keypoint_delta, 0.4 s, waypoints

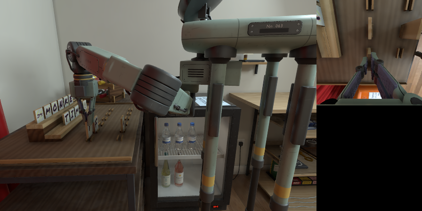R -266 229 637, 0 100 0, 100 0 5, 7. Base. Camera 1200, 0 26 97, 100 0 0

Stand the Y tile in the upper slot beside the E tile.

R428438631507501499493501499 B500500500
